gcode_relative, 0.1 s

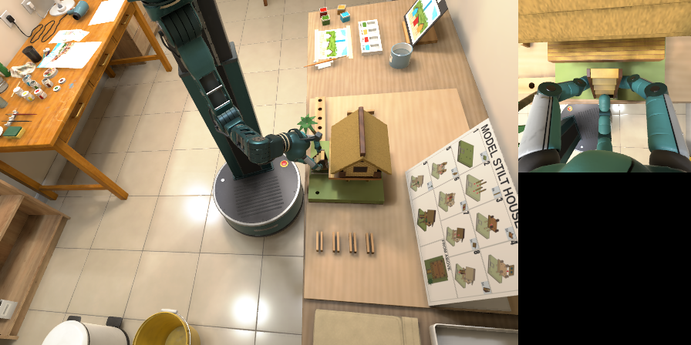R 370 290 99, 7 51 -86, 67 -66 -34, 32, tips 0 -30 152, 25 15 152, -12 7 147. Base. Camera 936 177 975, -55 -8 -83, 17 96 -20

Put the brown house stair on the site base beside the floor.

G91 G1 X0.0 Y0.0 Z0.0 A0.0 B0.0 C0.0 S17.0
